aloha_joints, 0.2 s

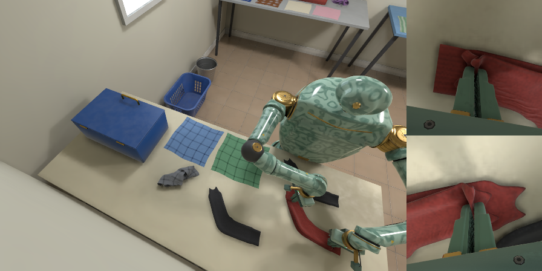R joints 104 15 -103 110 -123 93 -51, 422 -11 17, 1 0 -100, -87 -49 -1, 3. L joints 89 36 -81 95 113 -110 90, 548 173 19, 0 0 -100, -6 -100 0, 3. Torso joints 202. Base. Camera 851 -327 960, -51 -23 -83, -42 91 1
[1.550, 0.630, -1.409, 1.659, 1.976, -1.928, 1.574, 0.03, 1.823, 0.254, -1.806, 1.920, -2.152, 1.620, -0.891, 0.03, 0.202, 0.000, 0.000, 0.000]

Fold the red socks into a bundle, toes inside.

[1.547, 0.641, -1.406, 1.660, 1.975, -1.927, 1.562, 0.39, 1.823, 0.263, -1.808, 1.942, -2.158, 1.621, -0.878, 0.39, 0.202, 0.000, 0.000, 0.000]
